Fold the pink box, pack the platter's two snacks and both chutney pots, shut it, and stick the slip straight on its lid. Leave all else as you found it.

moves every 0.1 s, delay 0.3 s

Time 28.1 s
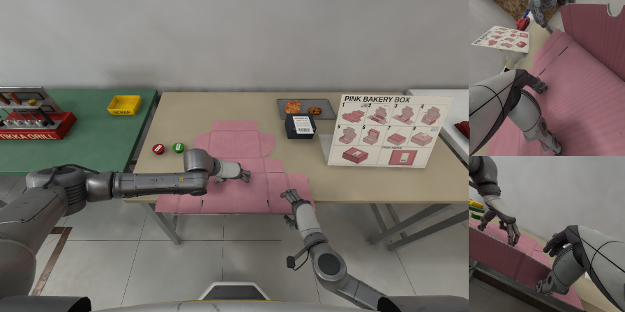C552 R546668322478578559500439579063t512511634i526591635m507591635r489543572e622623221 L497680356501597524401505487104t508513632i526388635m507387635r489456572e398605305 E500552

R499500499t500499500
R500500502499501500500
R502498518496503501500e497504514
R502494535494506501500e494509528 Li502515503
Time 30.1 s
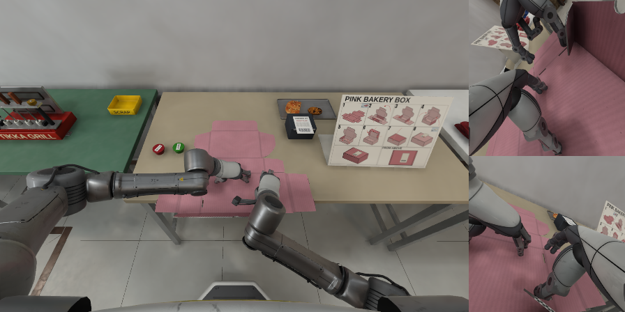C552 R525667341492595530537475590080t511503634i526600635m507600635r489543572e586643249 L498680356501597524401504486104t509512632i526388635m507387635r489456572e398606305 E500552

R529483504504497508500m500502500e535481492 L503495495498482498500t499504500i498488498
R524486515496503512500i500501500 L502497496498482498500i498487497
R521490520492506515500t500498500i500502500m500502500 L501499497497482497500
R518492519491506515500 L500499497497482497500i500496499
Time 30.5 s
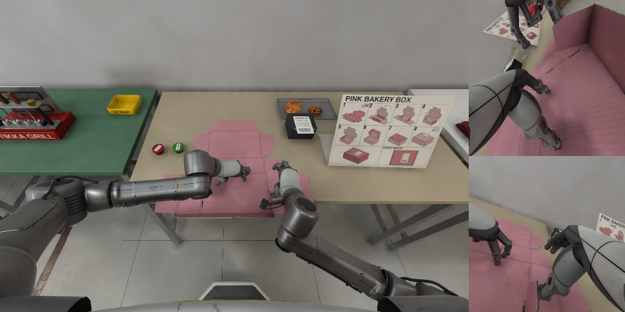C552 R538658342483590541526464590082t511502634i526600635m507600635r489543572e606635245 L498676354499598520406506466099t509508633i527398638m507387635r489456572e397610299 E500552

R515492514491506515500t500498500i500503500m500502500 L499498496498482497500
R512493510492506515500e508492508 L499498494498482497500
R510496508492506514500t500498500i500503500m500503500 L499499494498482498500
R509498507491506514500i500501500m500502500 L498499494498482498500
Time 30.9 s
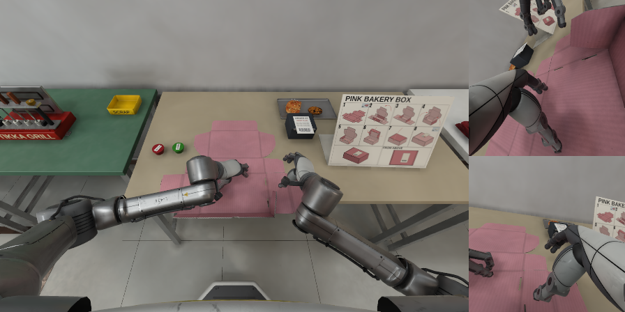C552 R546654350466588533539482590087t510499634i526602635m507602635r489543572e613630247 L498675352498599515419507442104t509510633i526389635m507387635r489456572e401620290 E500552

R508499507491506515500t500497500i500502500m500503500 L498499494498483498500
R507499506491506515500t500499500m500501500 L498499494498483497500
R508499506491506514500t500498500i500502500m500502500 L497499493497482497500
R508498507492506514500 L496499492497482497500
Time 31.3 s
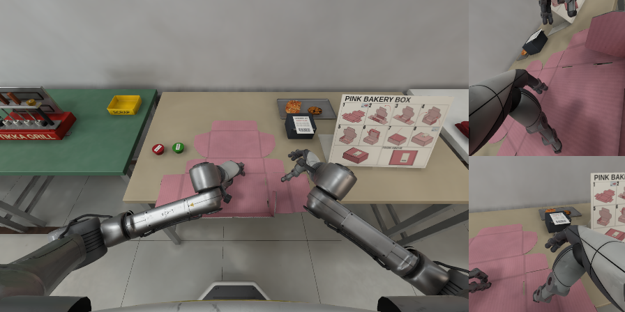C552 R549652354448582525549504587091t510497634i526605635m507605635r489543572e616627250 L497675350498599511438507422104t509510633i526389635m507387635r489456572e406629282 E500552

R509498507492506515500t500497500i500502500m500503500 L496500492498482498500
R509499507491506515500t500499500i500501500m500501500e507493505 L496500491498483498500e514510486
R508501508491506514500t500497500i500503500m500503500 L495500491497483498500
R507502509491506514500t500499500i500501500m500501500 L495501490497482498500
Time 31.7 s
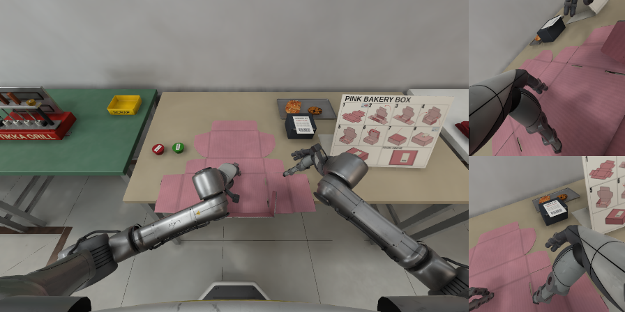C552 R552652357433571520553527581096t510495634i526607635m507607635r489543572e618625251 L496675347501600506461506408104t509510633i526389635m507387635r489456572e412635273 E500552

R506507511491506514500t500498500i500502500m500503500 L495502490498483498500
R504510513492506515500 L495505490498484498500
R501514515492506515500t500498499i500503499m500503500 L496511493498490499500
R500516515492505513500 L498515496499496499500
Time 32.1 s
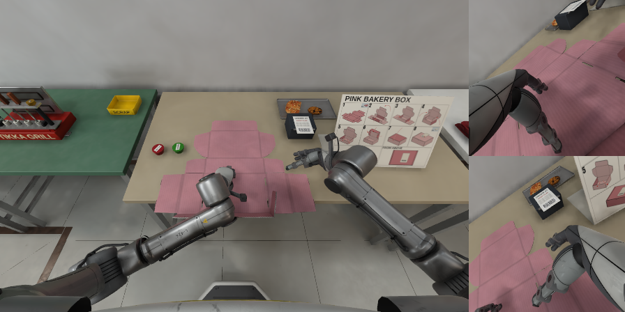C552 R555652361420557518551549570101t509492634i526610635m507609635r489543572e620623252 L495675343504600502487503401104t509510633i526389635m507387635r489456572e418640266 E500552

R500510509495503508500i500501500 L499511498
Rt500499500
R499499499t500499500 L499504499499500501500m500500501
hold
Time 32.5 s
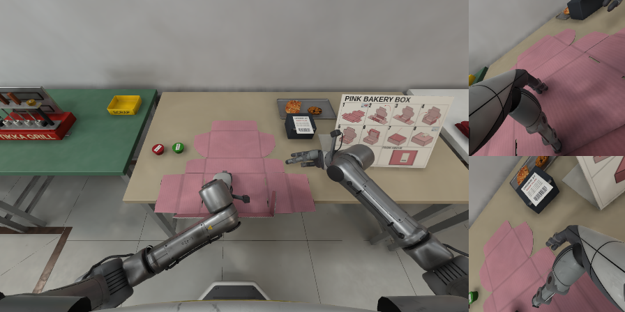C552 R556658368411541519543567560104t509491633i526612634m507612635r489543572e617624257 L493679341506600501500501400104t509510633i526389635m507387634r489456572e422643260 E500552

hold
L499503499
hold
R498500500 Lm500500502
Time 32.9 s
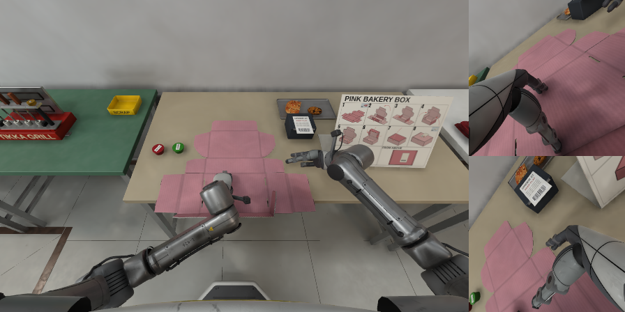C552 R556658368411540519543568559104t509490633i526612635m507612635r489543572e617624257 L493679341505600502500502400104t509510633i526389635m507387634r489456572e423643260 E500552

hold
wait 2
R499504499 L499503499503500499500
R498508500 L499502498509500499500e493501492
R498510499 L500501497511501500500
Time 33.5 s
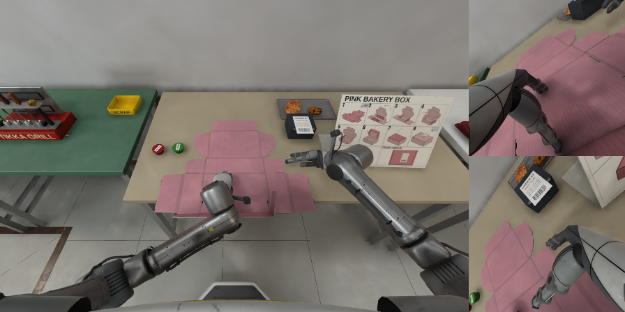C552 R556658368411541519543568560104t509490633i526612635m507612635r489543572e617625258 L493679341505600503500503400104t509510633i526389635m507387636r489456572e423643260 E500552

R498509499 L500501496512501500500t500498501
R498509500 L500501496513500500500t500497501
R499509500 L500501496514500500500m500500499
R499510500 L500502496514501500500t501495501
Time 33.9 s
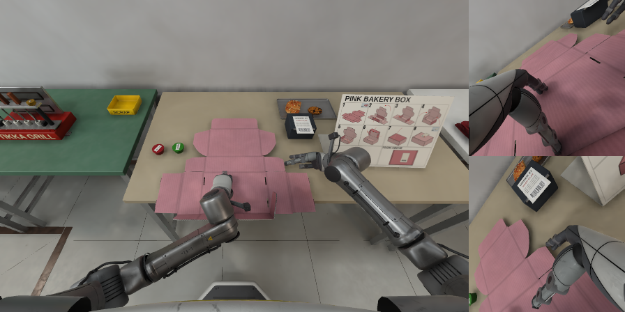C552 R555662368411541519543568560104t509490633i526612635m507612635r489543572e616625257 L494679341505599515500515401104t508512632i526389635m507387636r489456572e421643257 E500552

R496509500 L500502496513501499500
R487505500 L500502497508500499500t501494502
R477503499 Lt501493503
R472502500
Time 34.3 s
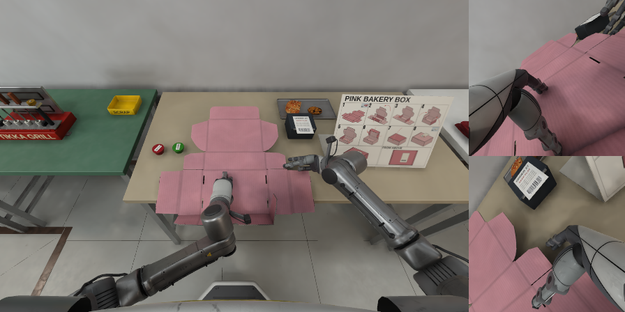C552 R555666368411541519543568560104t509490633i526612635m507612635r489543572e614627257 L494678340505594533500534406104t508514632i526389635m507387635r489456572e419644251 E500552

R473502500r500501500 L500506502502500500500t501493502
R482501499499500500500 L500506503497500500500
R491501499499500499500 L499507504492500499500
R496501499500500499500 L499506505489499499500t501493502e503498514
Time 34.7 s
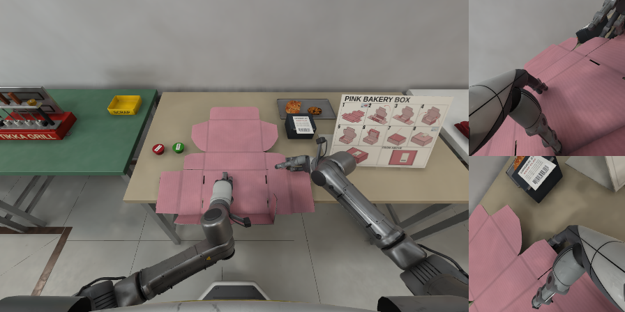C552 R547667369411541519544567559104t509490633i526612635m507612635r489543571e609630259 L494677340505593536500536407104t509512632i526389635m507387635r489456572e419645249 E500552

R496500499500500499500i499499500 L500506505488499500500
R497499499500500499500 L500507504488500500500
R498499499500500498500e502498502 L499508504487500499500
R498500499500500498500 L499509503487500499500
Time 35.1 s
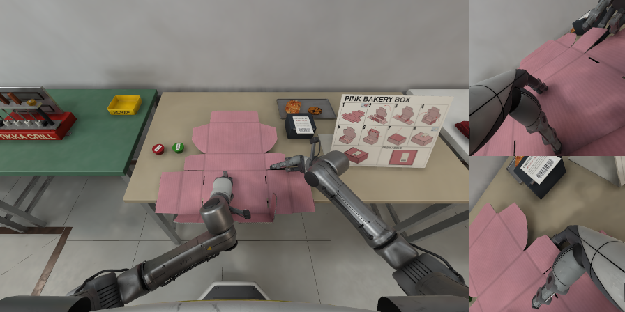C552 R543668369412543519545567559104t509490633i526613635m507612635r489544571e606632260 L494679341505598521500521402104t509511632i526389635m507387635r489456572e420644253 E500552

R496497499500500498500 L500510502488500500500t501494501
R484483499499500495500i501500500 L500509501493500500500t501496501
R471470500498500492500 L499510499496500500500t500502499
R459472502498500491500 Lt499504500m501499503
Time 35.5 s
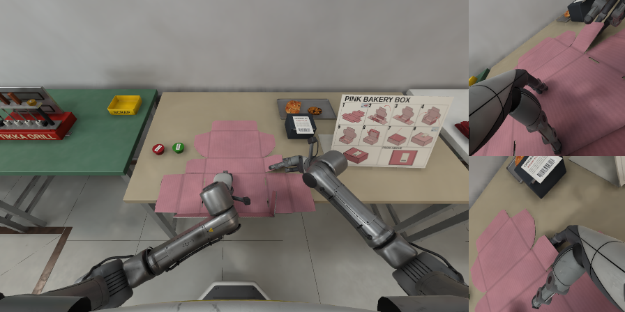C552 R543668368413545519547566559104t509490633i525612635m507612635r489544571e606631260 L494680342506600504500504400104t509511632i526389635m507388635r489456572e423643260 E500552

R452484502498500491500i501498501 Lt499504500
R450500501498500492500e467506524 Lm501499503
R453513500499499494500i501497501 Lt500502499
R463523500500499496500
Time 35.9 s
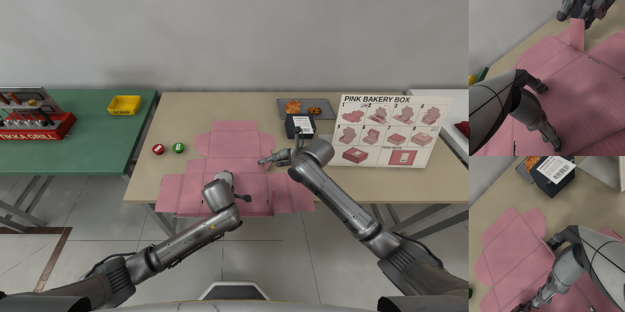C552 R530659369418555518554562557104t509490633i525614634m507612635r489544571e601632267 L494680343505600502500502400104t509509633i526389635m506388634r489456572e424643262 E500552

R475525500i500501500 Lm502498503
R487517499
R498504499 Lt500501500
R509488499499500501500 L499511499t500500501
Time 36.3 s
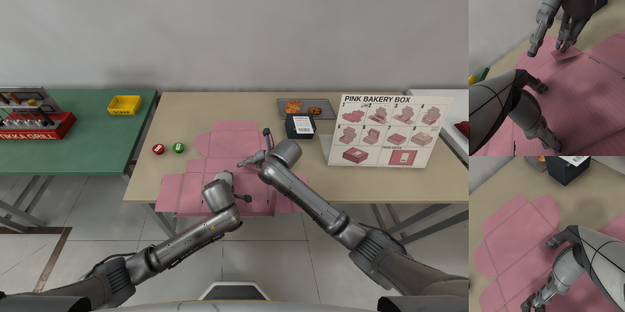C552 R513665369423562516559558556104t509490633i526611635m507613635r489544571e587635274 L495679343505600502500502400104t509510633i526389635m506388635r489456572e424643261 E500552

R519474499m498501501e519492503
R524466497e524490503
R525465493e523491500 Lm501498501
R525465491e522491499
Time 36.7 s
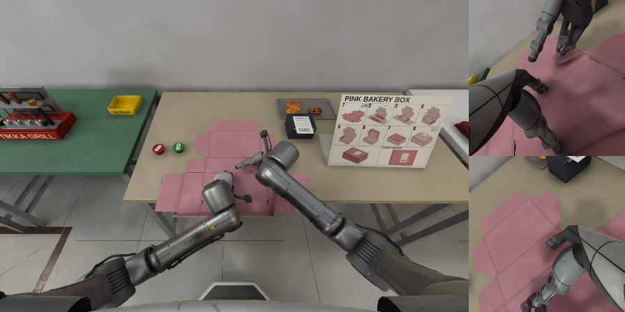C552 R514664369423562517559558556104t509490633i526613635m507612635r489544571e585636274 L495679343505600503501503400104t509512633i526389635m507388636r489456572e424643262 E500552

R522467490500499499500e522490499 L499507499
R512476484502494495500m501500499e519491500 L499489499m501498501
R501484477503489491500e516492501 L498469500494500499500
R495489474504487489500 L493461501495497495500m500500499
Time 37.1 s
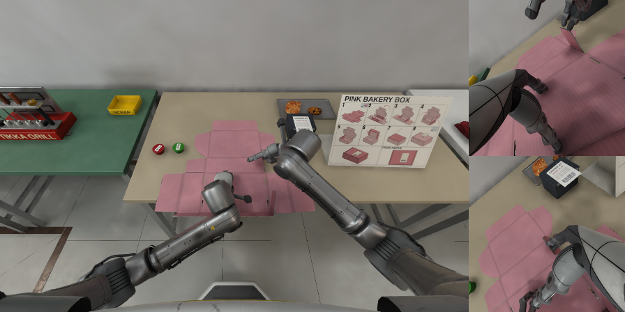C552 R524649365423562517559558556104t509490633i526613635m506613636r489544571e595632274 L494679343505600503501503400104t509511633i526389635m507387636r489456572e424643261 E500552

R494491475505486488500 L486467501495494491500m499501499
R492495479505486488500 L481477502495491489500
R491499486504486488500 L479484504495489488500e493500494
R490503491504486488500 L478487505496489487500m500501500
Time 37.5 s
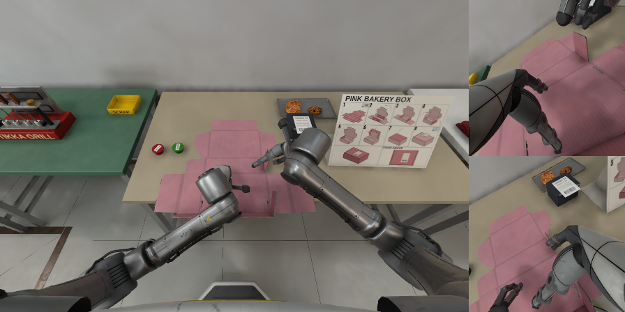C552 R525643355430571509557547567104t509490633i526613635m507613635r489544571e602628272 L492668342510599497504496400104t509511633i526389635m508386636r489456572e424642263 E500552

R490506494504487488500 L478488505496489487500
R489508494504487488500 L478487504495489486500
R488508495505486488500 L478487504495489487500
R488508495505486488500 L478487505496488487500
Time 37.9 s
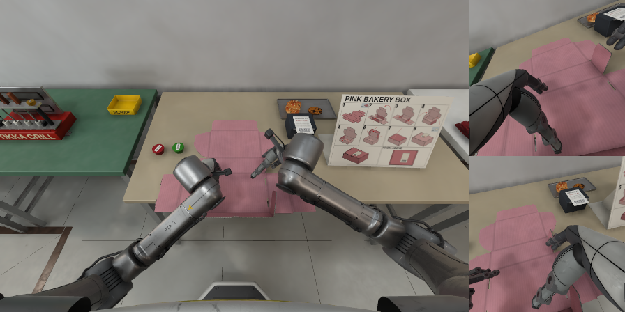C552 R522644349443582501549532581104t509490633i526613635m507613635r489544571e604625276 L484661344529595493518487402104t509511633i526389635m507387636r489456572e422643260 E500552

R488508494504487489500 L477488505496488487500
R487508493504487489500e496493515 L477489506496489487500
R487509493505487488500 L477491507496489487500
R487510493505487488500 L477495509495488487500
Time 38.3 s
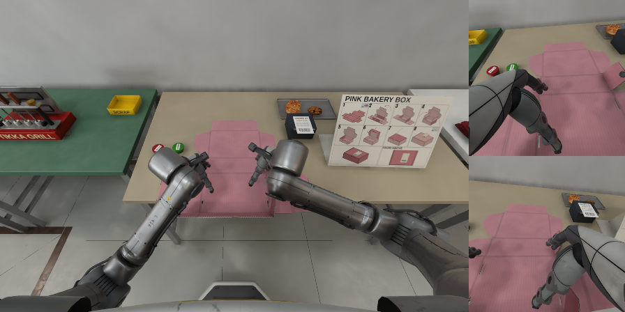C552 R518648348458591498538520590104t509490633i526613635m507613635r489544571e603623282 L477656346547588493529477407104t509511633i526389635m507387636r489456572e421643256 E500552

R486510492504487489500 L477499511495488487500
R486512491504486489500 L477503514496489487500
R487516491504487489500 L478506516496489488500
R489529492504489491500e491502503 L478508517496488488500
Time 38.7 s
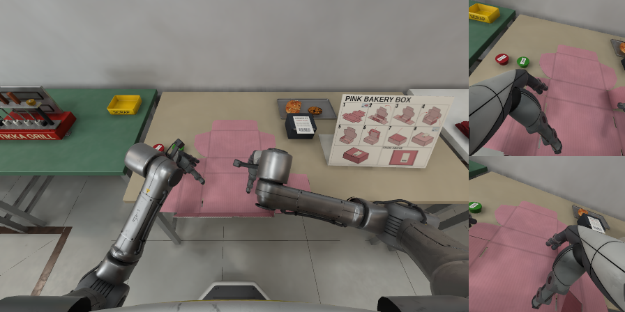C552 R513653345477597498520507598104t509490633i526613635m507613635r489544571e601621287 L467651350566575497539462416104t509511633i526389635m507387636r489456572e421644253 E500552

R492541494503492493500e493506497 L478508517496488487500e497499503
R496542496e495508492 L477508517496488487500e485496504
R499538498500499499500e496509490 L476509517496488487500e484495505
R501530498e498507491 L476509516496489487500
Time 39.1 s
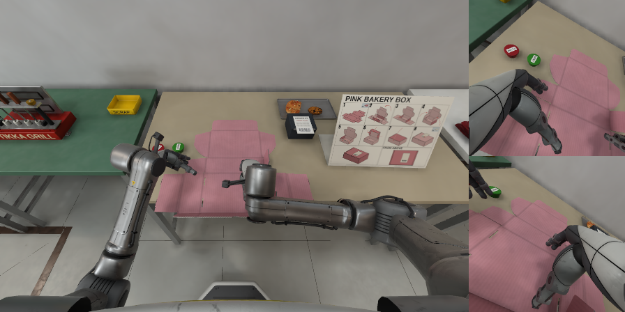C552 R509663342493600500502500600104t509490633i526613635m507613635r489544571e597621290 L458654358580560505544448427104t509511633i526389635m507387636r489456572e422644254 E500552

R501521499e499505494 L478508515496489488500
R500511499 L487505509498493493500
Rm500500501
L500500500
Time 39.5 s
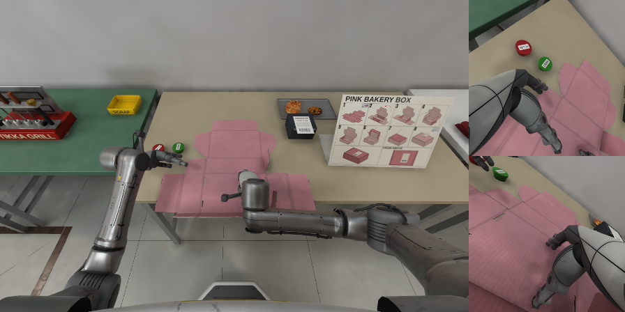C552 R508679341495600501500499600104t509490633i526613635m507613635r489544571e595624287 L448657366589544515543435438104t509511633i526389635m507387636r489456572e417643255 E500552

hold
hold
Rm500500502
R501503498501500501500 L501501499
R501503497506500501500 L501505500
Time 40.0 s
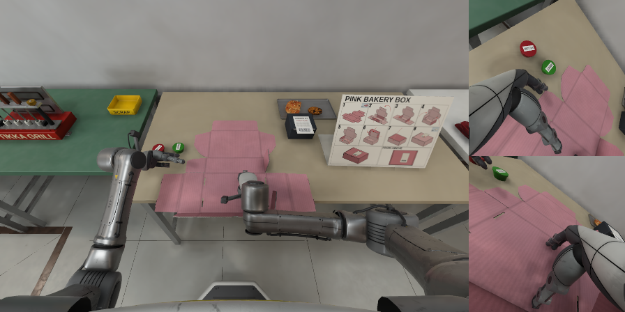C552 R508679342495600503500497600104t509490633i526613635m507612635r489544571e594625286 L445658368589541519543432440104t509511633i526389635m507387636r489456572e417643257 E500552

R500502497510500500500m500501501 L502509500
R500502496512500500500t500501500 L502510500
R500502496513500501500 L501510500
R500502496513500501500t500503500m500501499e501506490 L501509500
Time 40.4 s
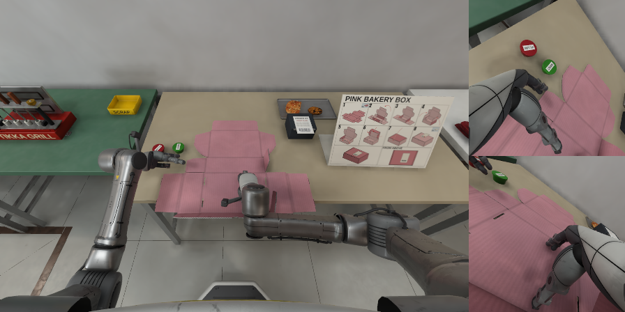C552 R508679342495599509500491600104t509489633i526613635m507612636r489544571e595626285 L446660369589541519543432440104t509511633i526389635m507387636r489456572e418643256 E500552

R500503496513500500500e500505491 L501510500
R499503496514501500500t501504501e499506490 L501511500
R499503497511501501500t501505501 L507508500
R499504499506500501500t501507502 L518504500e507502500
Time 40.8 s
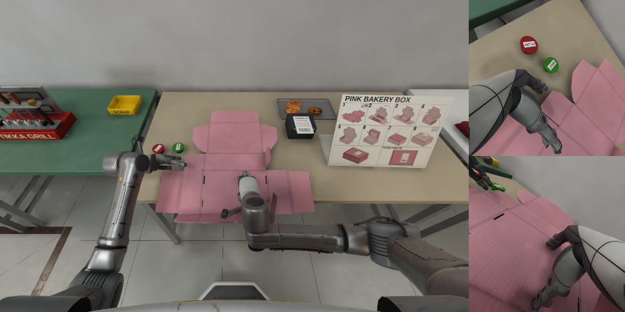C552 R508678341495596526500474596104t508487632i526613635m507613636r489544571e595628281 L446664369589541519543432440104t509511633i526389635m507387636r489456572e418643256 E500552

L526503500e503501500
Rm500499500 L528502500e503501500
R500507502500501501500 L522502500e506501500
R500508504495502501500 L514502499500500500500e506501500
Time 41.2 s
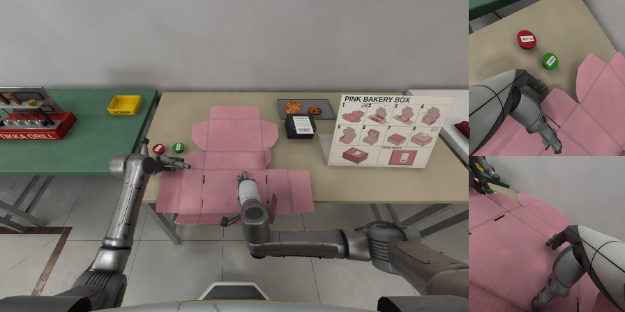C552 R507677341495593536499464593104t509489632i526613635m507613635r489544571e595630279 L451667370589541519544433440104t509511633i526389635m507387636r489457571e420644256 E500552

R500508505491502501500t501505501 Li500499500e501500501
R499507505490501501500 L504501499499500500500e495499501
R500508504489501501500 L502499499499500501500e491498502
R500509504488501500500 L501499499500500502500e490498502
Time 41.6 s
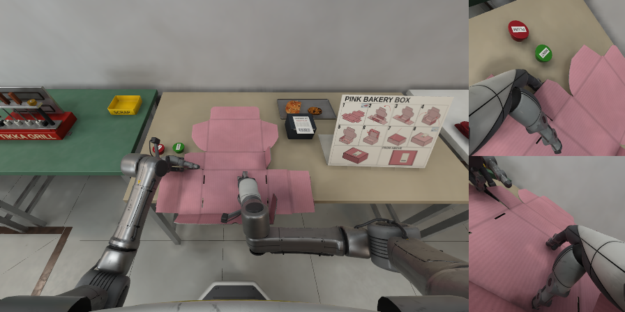C552 R507678341495596528499472596104t509489632i526613635m507613635r489544571e595629280 L458668369588543519545433441104t509511633i526388635m507387636r489457571e422644256 E500552

R500510504488501500500 L501499500500500502500e493498502
R500511503488501500500 L501499500500500502500
R500511502490501501500 L509491500500500503500
Rm501500502 L522476500499500506500
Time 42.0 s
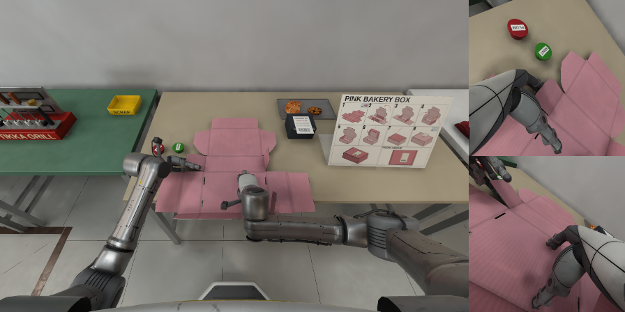C552 R507679342495600509499491600104t509489632i526613635m507613635r489544571e594626285 L459668369588545519546433442104t509511633i526387635m507387636r489456572e419643256 E500552

Rt500499500 L535470501498501508500e514498520
Rt499497500 L545477502498501509500i500502501e509495525
Rt499496500m502501504 L549492502498500509500e504493525
L548507501498500507500e507494521
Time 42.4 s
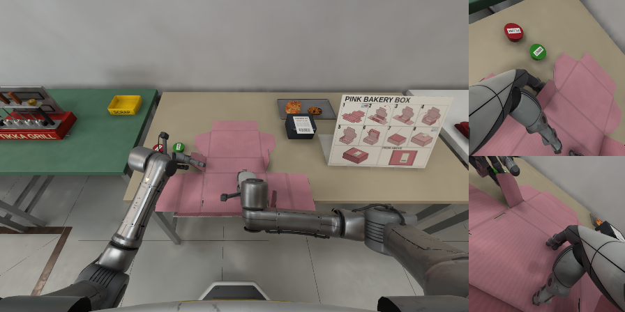C552 R507680343495600501500499600103t509494633i526613635m506612633r489544571e594625288 L465662369584551518551436442104t509511633i525386634m507387636r489456572e421643259 E500552

R501511498495500500500t500496498 L540519500499501505500e508497514
Rm502502503 L531526500i500499500m500501500e502498508
Rm502503502 L518523500e500499503
Rt500499500 L506512500
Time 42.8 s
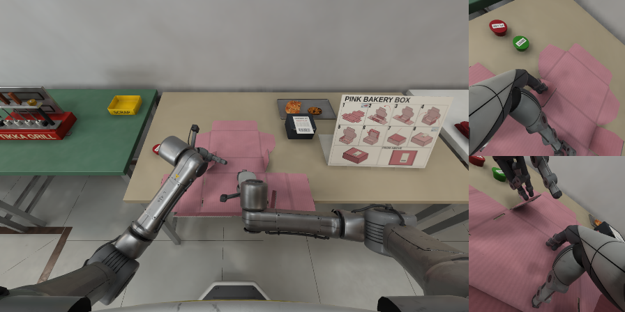C552 R507679343495600502500498600104t509491633i526613635m506612635r489544571e593625287 L484661369578561516558441444104t509511633i525389635m507386635r489456572e424641268 E500552

Rt500501501 L496496499i500499500m499499500
L486481499
L478468498m498499500
Rm502503502 L474465494m499499500e479495502
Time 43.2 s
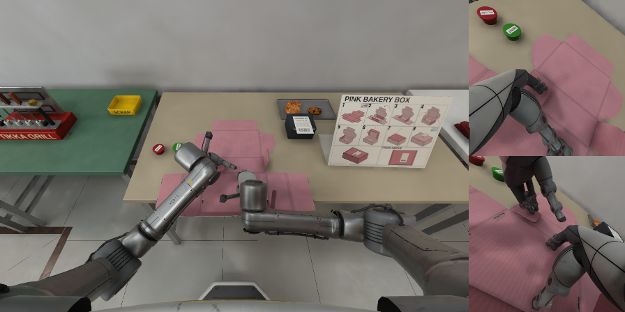C552 R507679343496600503501497600104t509488632i526613635m507612635r489544571e593625288 L491668370577562516559442443104t509511633i525388635m508389635r489456572e425640271 E500552

Rm502504502 L474466492e478494501
L475466491m501500500e480494501
Rt500501500 L474473490502502502500t500497501i500499500m501501500r500500499
L472487488507505507500t500492502i500502500m501504500r500500498
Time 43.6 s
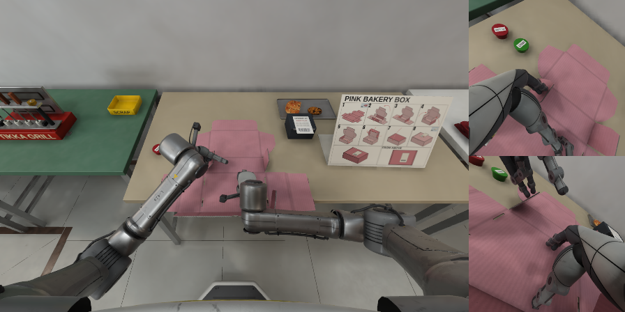C552 R507679343496600503501497600104t509489633i526613635m507612635r489544571e593625288 L481655367577562516559442444104t509511633i525389635m506387635r489456572e419639271 E500552

R501505499494497501500m501505501 L470497487510508511500t500499501i500499500m500501500r500500499
R501493500494493500500t500502500 L470499486511509512500t500494502i500503501m500504501
R500487502496488499500t500500501 L471500485511509512500t500503499i500501500m500501500r500500501
R500489503499484498500m500500499 L472499483511508512500i500501500e468491474
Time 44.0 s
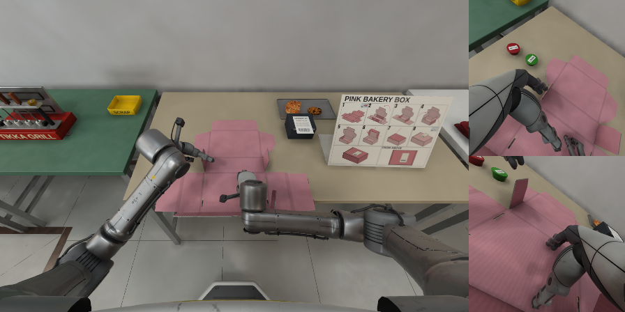C552 R507679343496600503501497600104t509490632i526613635m507612636r489544571e593625288 L470646363573566517560450437100t509506634i525390636m507389635r489456571e409637269 E500552

R501495502501483498500m499497499 L473498481512508512500t499494501i500504501m500504500r500500499e469490472
R500497503502482498500 L474499480512508512500t500501500i500500499m500501500r500500501e471490470
R501499503503482498500m499498499 L476501479511508511500t500499500i500502500m500501500
R501499504503482498500e511482512 L481501477511508511500t499501500i500498500m500501500r500500501
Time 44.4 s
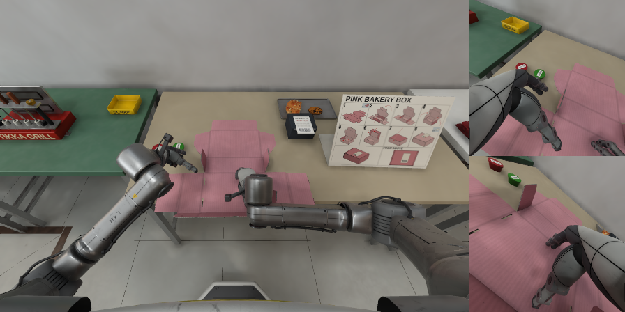C552 R508676343498600500482499598104t509490633i526613635m508616636r489544571e597621290 L457646355562575520558473423100t509508633i525391636m507391635r489456571e396634257 E500552

R501500504503482498500e510481513 L488500473511508512500t500490502i500504501m500507500r500500498
R501499504503482497500 L494500468511508512500t500500499i500501500m500501500r500500499
R501499503503482498500 L500500464511509512500t500500499i500501499m500501500
R501499504503482498500 L504500461512509512500t500503498i501495498m500498500r500500501
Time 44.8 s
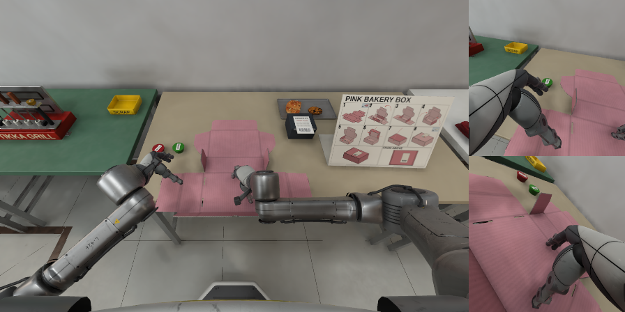C552 R508675345501600505456496590104t509490633i526613635m507613635r489544571e602614295 L447647347551582527550497414096t509505634i525391636m507393636r489456572e385630243 E500552

R501499504503482498500 L506501460512508511500t500499500i501494498m500501500
R501499504503482497500 L506502460511508511500t500498500e502493453
R501500503503482497500 L507502460511508511500t500498500i500498498m500502500e502490453
R501500503502482498500 L507503460511508512500i500494498m500501500e506489451
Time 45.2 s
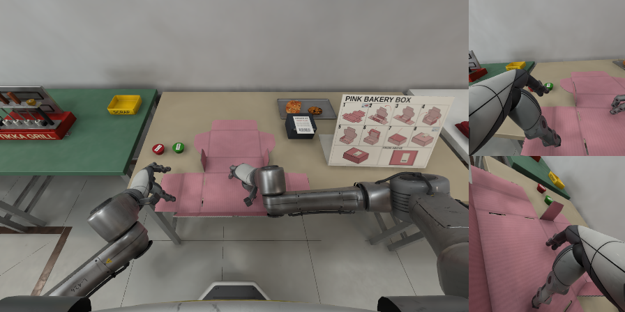C552 R508675348504599510433495574104t509490633i526613635m507613635r489544571e605607299 L446647332540585536537521410090t510503634i525398638m507395636r489456571e381628225 E500552

R501499504502482498500 L507509465511508511500t500489501i500499500m500506500r500500498e511490454
R502499504503482498500 L509517474512509511500t500499500i500496499m500502500r500501500e517495460
R501499504503482497500 L509527487512509511500t500499500i500502500m500502500r500500501e525503469
R501499504503482497500 L509535497511508511500i500505499r500500501e535511478
